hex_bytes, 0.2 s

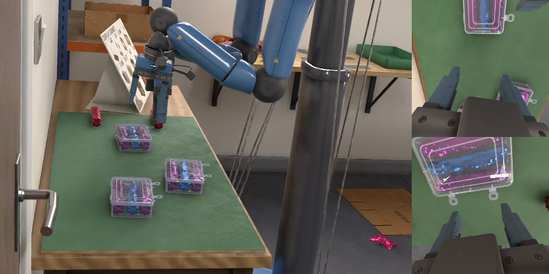R -86 550 1803, 2 99 -12, -22 12 97, 66. L -118 463 1647, -14 99 1, 99 14 5, 66. Base. Camera 639, 3 32 95, 100 -10 0

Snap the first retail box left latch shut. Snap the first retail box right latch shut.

8008008008008008004D096D6A883B7CF823C124CE800800800
